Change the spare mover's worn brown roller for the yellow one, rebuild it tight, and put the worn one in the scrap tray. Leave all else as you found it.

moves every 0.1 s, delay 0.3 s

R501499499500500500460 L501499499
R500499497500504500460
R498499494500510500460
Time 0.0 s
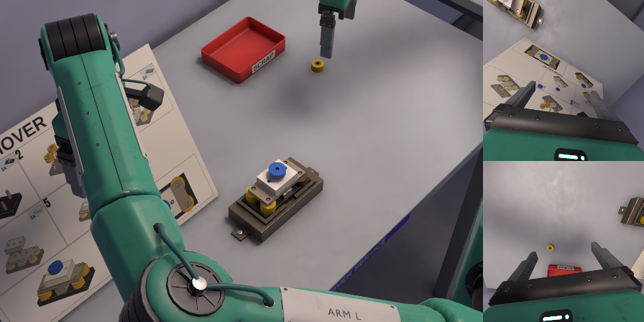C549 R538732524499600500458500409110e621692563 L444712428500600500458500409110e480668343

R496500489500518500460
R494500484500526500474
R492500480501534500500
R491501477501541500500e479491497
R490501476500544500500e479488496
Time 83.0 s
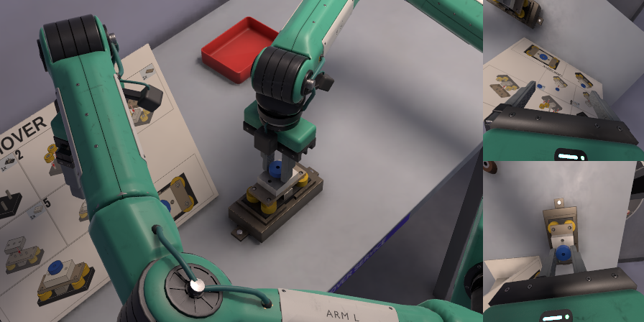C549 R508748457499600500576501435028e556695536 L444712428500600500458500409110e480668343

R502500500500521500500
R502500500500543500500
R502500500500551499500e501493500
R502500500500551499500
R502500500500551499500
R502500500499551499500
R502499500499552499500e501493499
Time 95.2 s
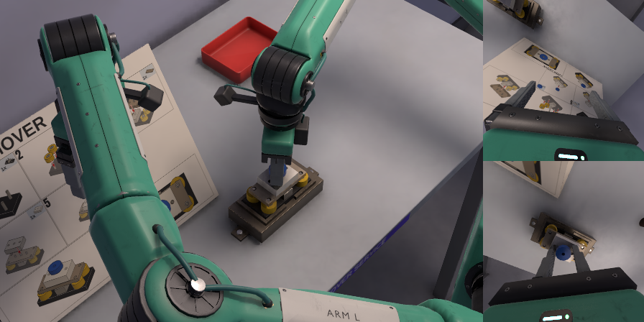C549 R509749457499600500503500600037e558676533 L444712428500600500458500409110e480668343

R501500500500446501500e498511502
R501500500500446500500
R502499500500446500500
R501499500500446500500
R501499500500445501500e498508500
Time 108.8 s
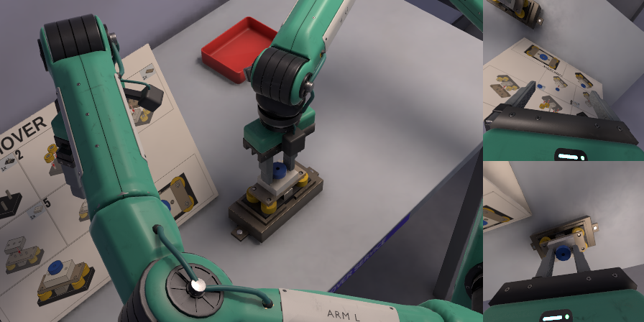C549 R508749457499600500573501568037e559673531 L444712428500600500458500409110e480668343

R501499500500449501500
R501499499500448501500e498510502
R501499499501449500500
R501499500501449500500
R501500500500449501500
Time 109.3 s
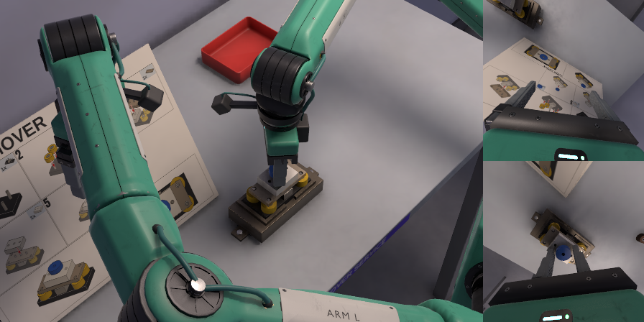C549 R508749457499600499484500599037e558679534 L444712428500600500458500409110e480668343

R501500500500448501500e499510503
R502499500500448500500
R501498500500449500500
R501500500500449500500
R501500500500449500500e498508500
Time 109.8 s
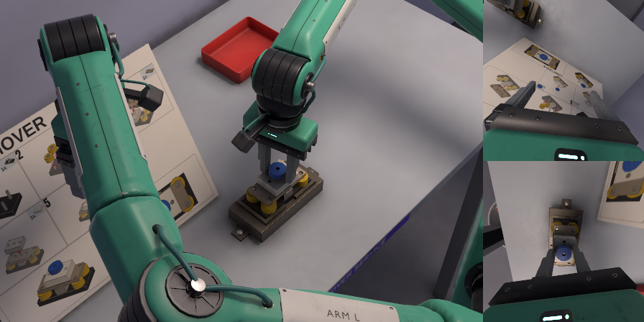C549 R508749457499600500409499541037e557684535 L444712428500600500458500409110e480668343

R501499500501449501500
R501499500500449501500
R501499500500449500500
R501499500501449500500e498506500
R501500499500460500500
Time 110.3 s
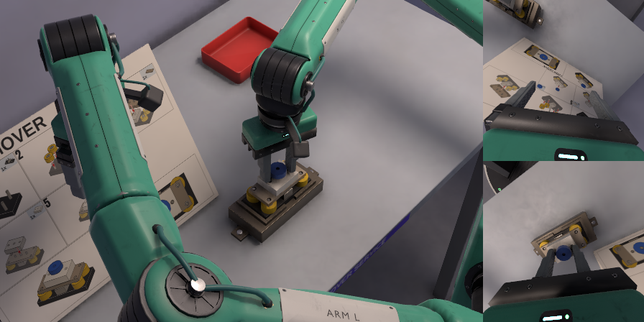C549 R508749457499600500415499447037e557689536 L444712428500600500458500409110e480668343

R501500499500481500500
R501499500
hold
R501499500500500500463
hold
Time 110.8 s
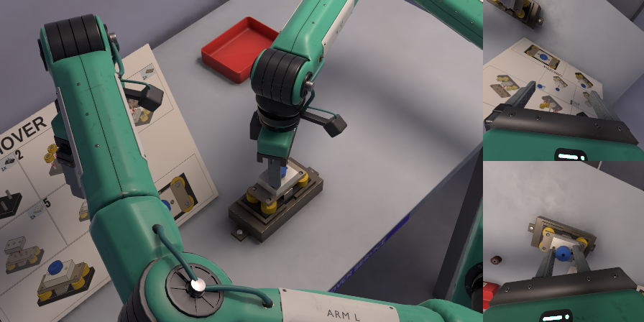C549 R508749457499600500475499403037e556692536 L444712428500600500458500409110e480668343

hold
hold
hold
hold
R501499500500504501500
R501499500500522500500
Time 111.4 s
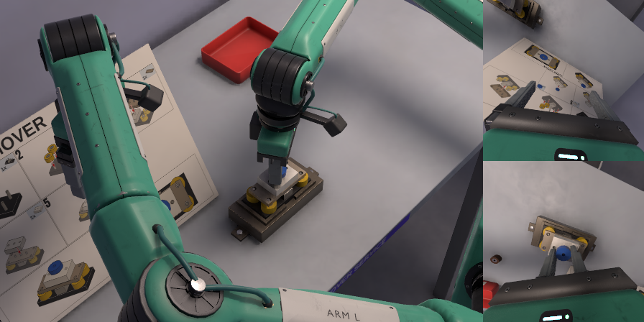C549 R508749457499600500475500403028e556692536 L444712428500600500458500409110e480668343

R501499500500541500500e501494500
R501499500500550500500
R502499500500552500500
R502499500499551500500e501492498
R502499500499551500500
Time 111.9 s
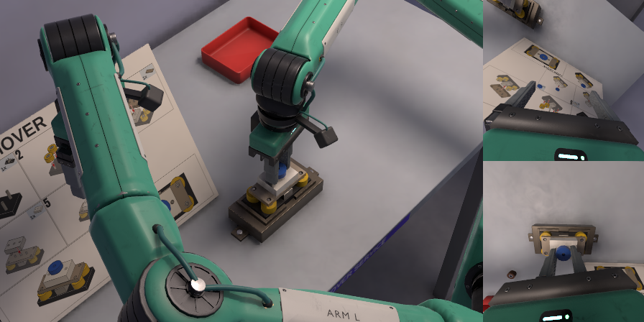C549 R508749457499600500437499422028e556691536 L444712428500600500458500409110e480668343

R502499500500551500500
R502499500500551500500
R502499500499551500500e501492498
R502499500499551500500
R502499500500552500500
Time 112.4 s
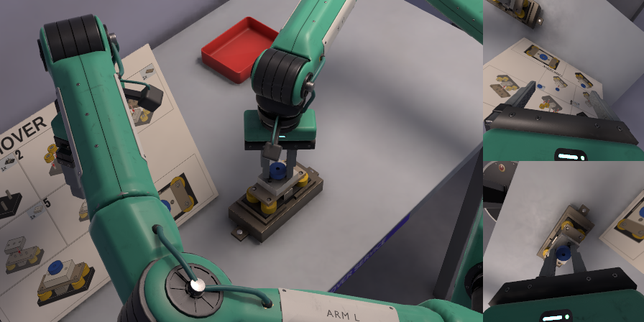C549 R508749457499600500400499509028e557686535 L444712428500600500458500409110e480668343

R502499500500552499500
R502499500499551499500e501491497
R502499500499551499500
R502499500500551499500
R502499500500551499500
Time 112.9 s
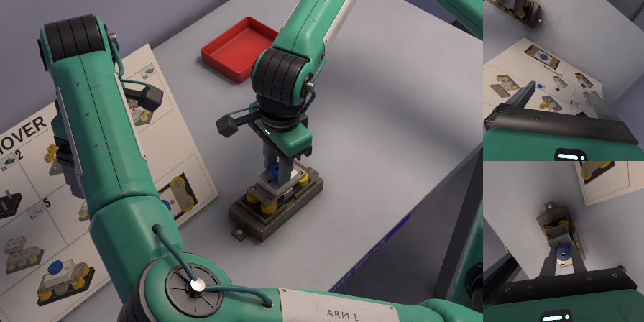C549 R508749457498600500453499588028e557682534 L444712428500600500458500409110e480668343

R502499500499552500500e501489496
R502499500499552500500
R502499500500551500500
R502499500500552499500
R502499500499552499500e501487493
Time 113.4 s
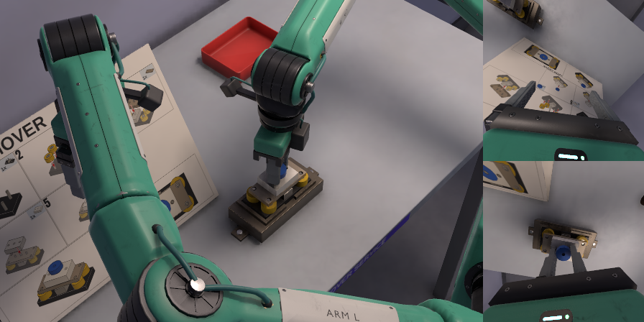C549 R508749457498600500547501588028e558675532 L444712428500600500458500409110e480668343

R502499500499553500500
R502500501500554500500
R502500501500550499500
R502499501500531499500
hold
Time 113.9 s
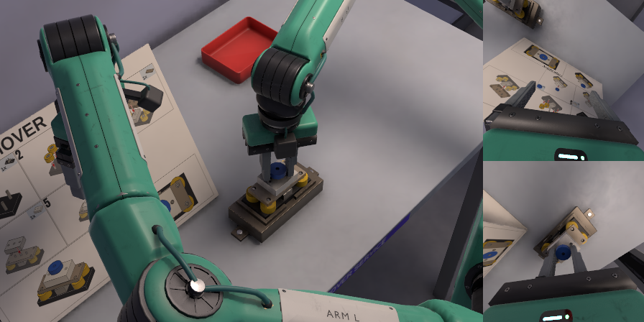C549 R508749456498600499599502511029e560668530 L444712428500600500458500409110e480668343

R502499500500503500500
hold
hold
R502499500500501500514
hold
hold
